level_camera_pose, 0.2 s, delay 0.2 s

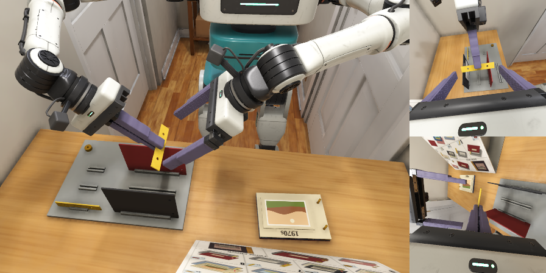R -115 478 391, 69 72 -6, -72 69 6, 2. L -68 450 386, -71 70 6, 8 0 100, 128. Base. Camera 686, -1 76 65, 100 2 0
R471620348569572494428569506002 L483612346429570506508500600128 B500500500

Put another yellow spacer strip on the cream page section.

R471620348569572494428569506000 L478617347
